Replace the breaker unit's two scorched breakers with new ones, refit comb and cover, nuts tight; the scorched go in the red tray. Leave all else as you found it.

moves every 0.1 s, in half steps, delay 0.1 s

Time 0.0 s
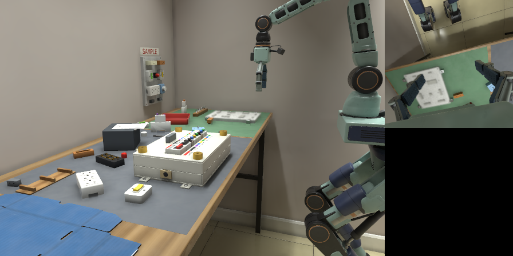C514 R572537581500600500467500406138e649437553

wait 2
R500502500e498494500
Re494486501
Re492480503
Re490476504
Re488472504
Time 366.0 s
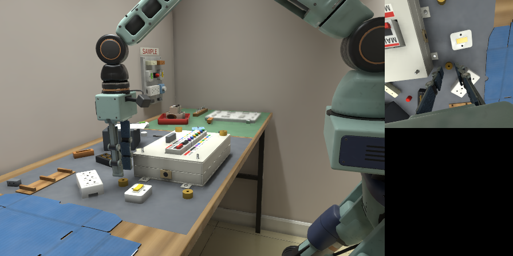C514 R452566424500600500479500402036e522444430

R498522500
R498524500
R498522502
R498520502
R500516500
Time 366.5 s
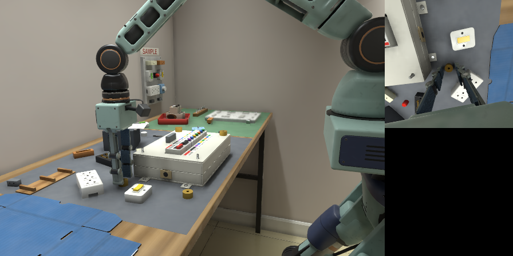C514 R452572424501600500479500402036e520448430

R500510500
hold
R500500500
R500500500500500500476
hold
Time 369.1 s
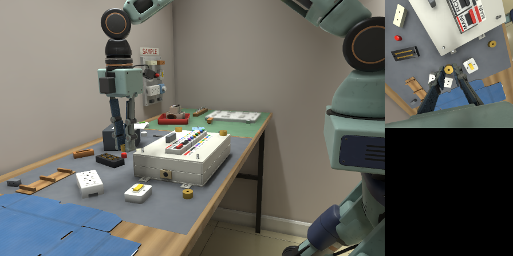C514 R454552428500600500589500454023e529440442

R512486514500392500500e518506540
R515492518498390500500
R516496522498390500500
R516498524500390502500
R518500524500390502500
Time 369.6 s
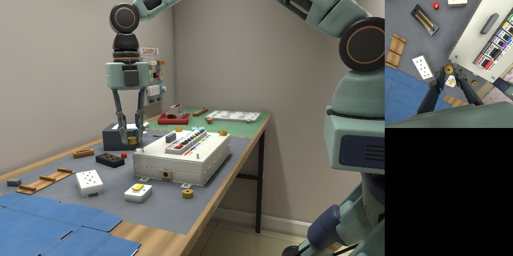C514 R458549433500600500586500551023e534442453

R518500524500390500500
R518502524500392500500
R515504518498400500500
R513504516498410500500
R508506511500434500500
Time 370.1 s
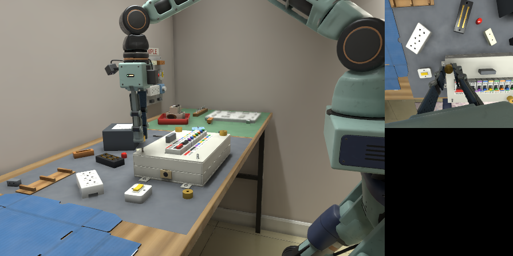C514 R462549439500600500505500600023e539446464

R505506505500456500500e505516519
R502504502500480500500
hold
hold
hold
hold
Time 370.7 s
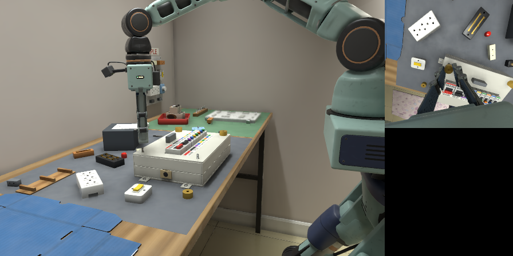C514 R463550441500600500478500597023e540449468

R500502500
R498506500
R498508500
R498510500
R498512500
R498512500
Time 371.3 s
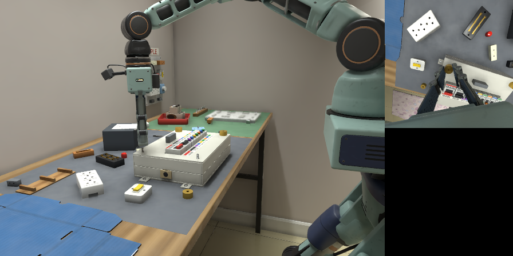C514 R463552441500600500478500597023e539450468

R500512500
R500512500
R500510500
R500506500
R500504500
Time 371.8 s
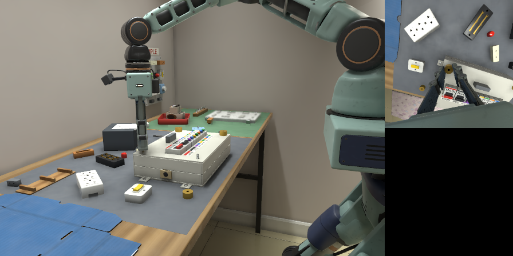C514 R463556441500600500478500597023e538452469

hold
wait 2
R502502500
R502506500500504500500
R500506500500530500500
R502502500500562500500
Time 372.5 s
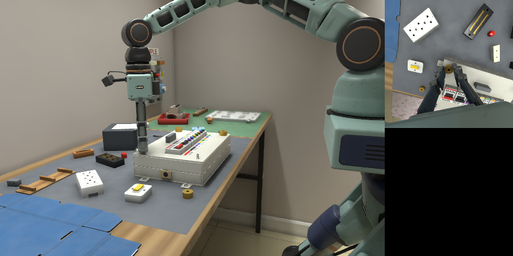C514 R463557441500600500479500598023e538452469

R502502500500590498500
R502502500500608498500
R502502500500614498500e493478471
R502502500500618498500
R502502500500616498500
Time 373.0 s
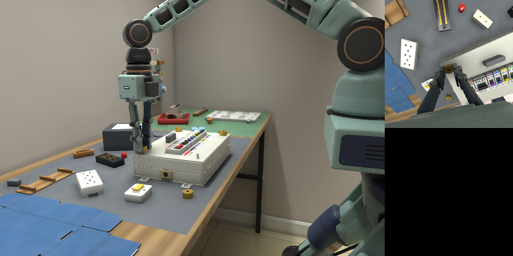C514 R463557441499600500559501581023e537446462

R502502500500616498500
R502502500499616496500
R502502500499616496500e491484467
R504502501502616498500
R504502501502616498500
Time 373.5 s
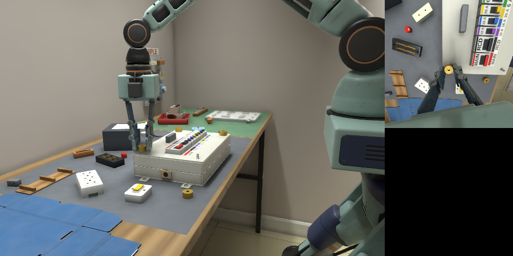C514 R462557440499600499599501484023e536440453

R504502501499618496500
R504502501499616496500
R504502499499616496500
R506502499499616496500e491494467
R506502499499618496500
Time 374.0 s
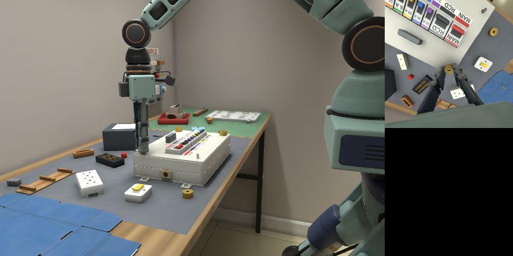C514 R462557440499600500532500405023e534435442

R506502499499616496500
R506502499500614498500
R506502499500616498500
R506502499500616498500
R506502499500618498500e491500469
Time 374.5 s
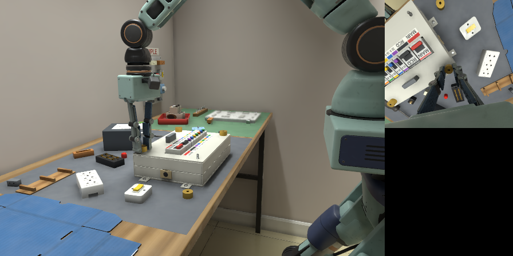C514 R462557440499600500430499428023e532433432

R506502499500616498500
R506502499500616498500
R506502499500614498500
R504502499500616498500
R504502499500618498500
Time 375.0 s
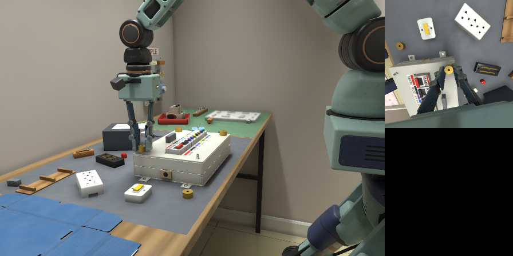C514 R462557440499600500404499529023e530433423

R504502499500618498500
R504502499500618498500
R504502499500610498500
R504502499500594498500e494506475
R504502499500572498500
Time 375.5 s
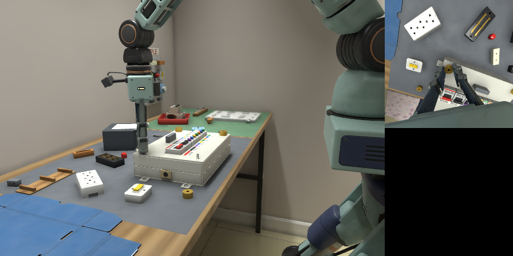C514 R463557439499600500482500598023e528435412

R504502499500538498500
R504502499500514498500
hold
hold
R504502499500498498511
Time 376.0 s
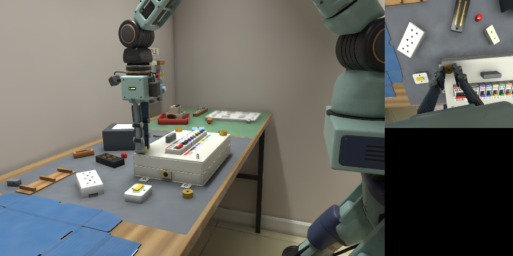C514 R463557439499600500516500599023e527435410

hold
hold
R500500500500498500500
R500500500500494500500
R500500500500468500500
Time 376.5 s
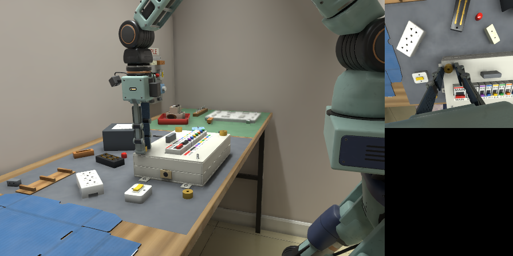C514 R463557439500600500516500599034e527435410

R500500500500436500500
R500500500500408500500
R500500500500394500500
R500500500500384500500
R500500500500382500500
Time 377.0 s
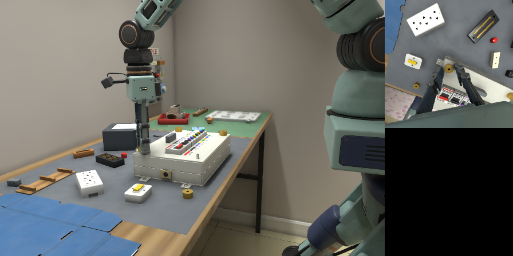C514 R463557439500600500453500588034e528434415

R500500500500384500500
R498500500498386500500
R500500500498384500500
R500500500500384500500
R500500500500384500500
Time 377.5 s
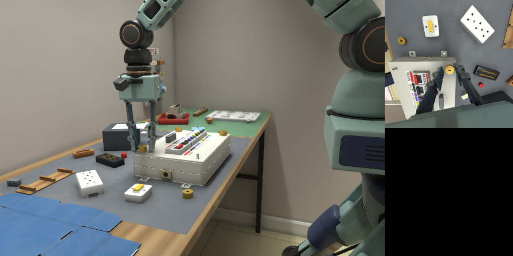C514 R463557440500600500400500509034e531433425

R500502500500382500500e507504543
R500502500500386500500
R500500500498384500500
R500500500498384500500
R500500500500384500500
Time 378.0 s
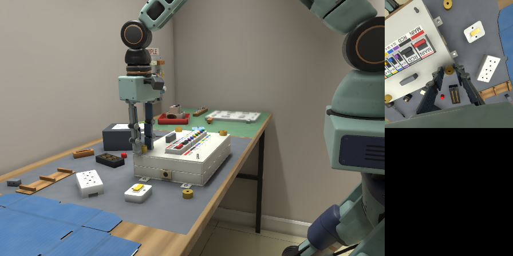C514 R463557440500600500457500410034e532434436

R500500500500386500500
R498500500500384500500
R500500500500382500500
R500500500498382500500
R500500500498382502500
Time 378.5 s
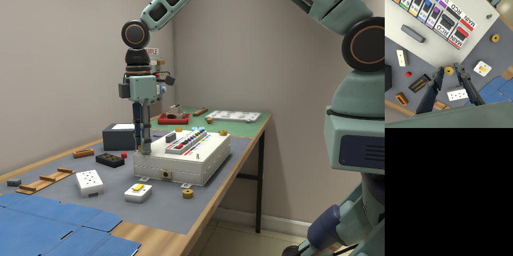C514 R463557440500600500560500420034e534437445

R500500500500384502500e509518543
R500500500500384500500
R498500500500384500500
R500502500498384502500
R502502500498384502500
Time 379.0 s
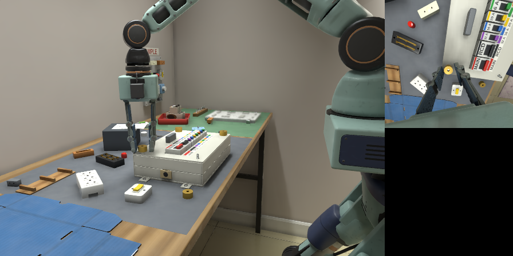C514 R463557440500600500598500519034e536442456

R500500502500384502500
R500500500500386500500
R500500498500382500500
R498500500500388502500
R500500500500404502500
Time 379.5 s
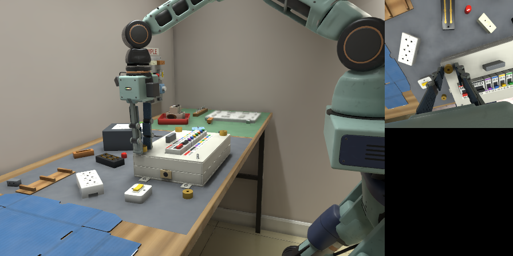C514 R463557441500600500539500592034e537449465

R500500500500430500478e503524522
R500500500500462500500
R500500500498488500500
R500500500
hold
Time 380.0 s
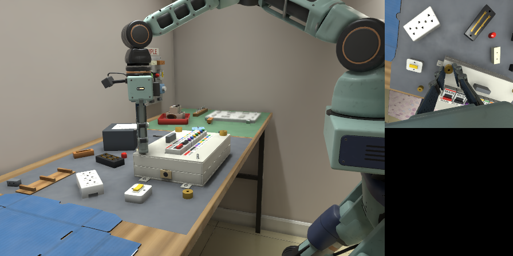C514 R463557441500600500474500597024e538453470

hold
R500500500500506500500
R500500500500532500500
R500500500500564498500
R500500500500592498500
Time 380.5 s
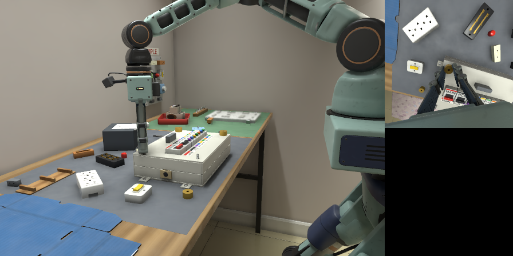C514 R463557441500600500484500599023e538452469

R500500500500606498500
R500500500500616498500
R500500500500618498500
R500500500502616498500e493478469
R500500500502618498500
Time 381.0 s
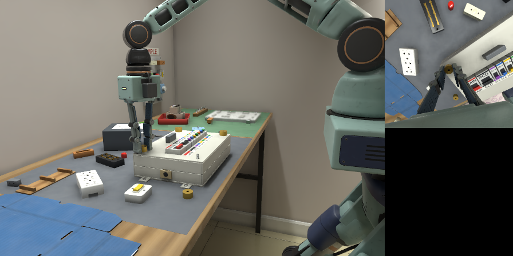C514 R463557440499600499573501568023e537445460

R502500500500616498500
R502500502500616498500
R502500502499618496500
R502500502499618496500
R502500502501616496500
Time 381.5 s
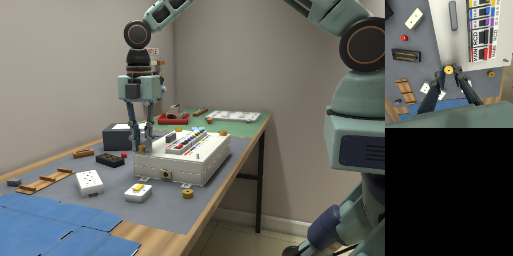C514 R462557440499600499594501466023e535439451

R502500502501616496500
R504500501499616496500e491492469
R504500499500616498500
R504500499500614498500
R504502499500616498500
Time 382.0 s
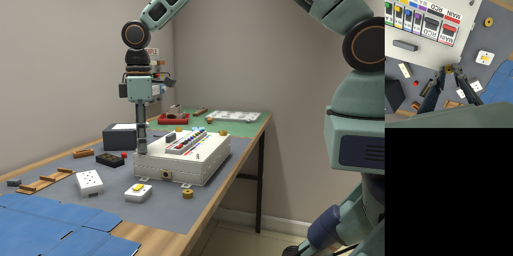C514 R462557440499600500512500401023e533435441

R504502499500618498500
R504500499498616498500
R504500499498614498500
R504500497500614498500e491500471
R504500497500616498500
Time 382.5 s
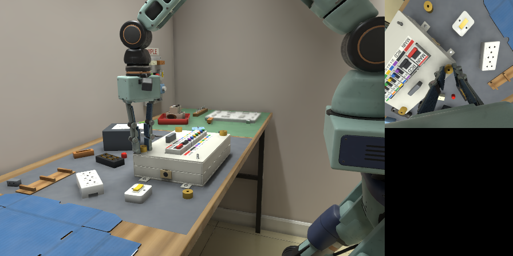C514 R462557440499600500417500444023e531434430

R504500497500618498500
R502500498500618498500
R502500498500616500500
R502500498500616500500
R502500498500614500500
